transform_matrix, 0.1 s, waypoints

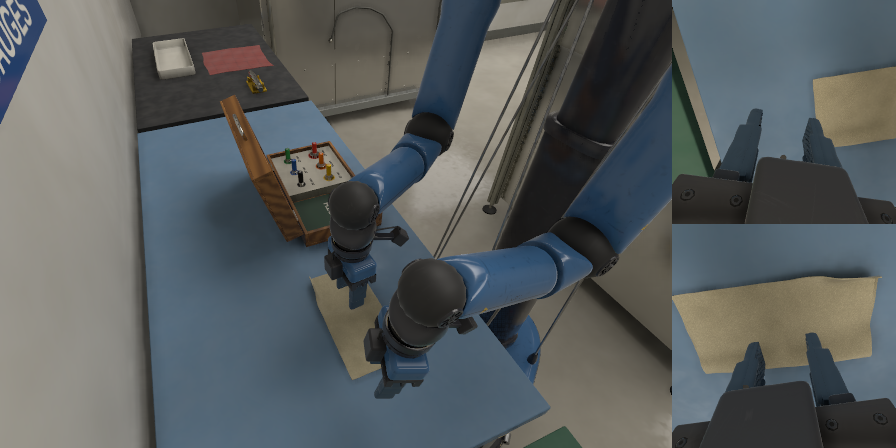R 485 13 81, 0 -1 -100, -4 -100 1, 42. L 531 193 116, 13 -10 -99, -41 -91 4, 42. Base. Camera 716 393 691, -34 -64 -69, -88 48 -1
right matrix: 0.999 -0.036 0.001 0.485 -0.036 -0.999 -0.011 0.013 0.001 0.011 -1.000 0.081; gripper: 0.042
left matrix: 0.901 -0.413 0.133 0.531 -0.402 -0.910 -0.103 0.193 0.163 0.039 -0.986 0.116; gripper: 0.042
base: 0.000 0.000 0.000

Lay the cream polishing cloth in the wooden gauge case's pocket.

right matrix: 0.995 -0.098 -0.001 0.484 -0.098 -0.995 0.000 0.016 -0.001 0.000 -1.000 0.080
left matrix: 0.946 -0.217 0.241 0.528 -0.205 -0.976 -0.076 0.203 0.252 0.022 -0.968 0.127
